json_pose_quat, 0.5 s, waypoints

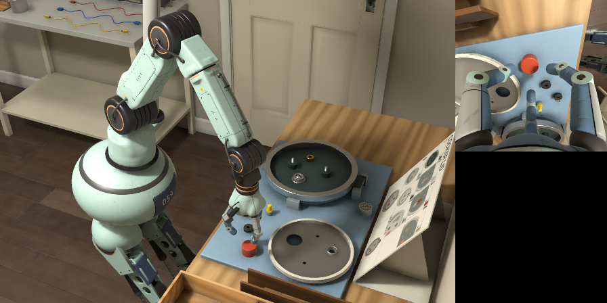R 410 -161 935, 0 0 -100, -75 66 0, 58, tips 0 -37 147, 32 18 147, -32 18 147. Base. Camera 844 -1206 2045, -34 73 -60, 92 40 -3
{"arm": {"position": [0.410, -0.161, 0.935], "rotation": [0.000, 0.410, -0.912, 0.001], "gripper": 0.058, "thumb": [0.000, -0.037, 0.147], "index": [0.032, 0.018, 0.147], "middle": [-0.032, 0.018, 0.147]}, "base": [0.000, 0.000, 0.000]}

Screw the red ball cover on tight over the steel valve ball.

{"arm": {"position": [0.413, -0.162, 0.887], "index": [0.032, 0.019, 0.147], "middle": [-0.032, 0.019, 0.147]}}
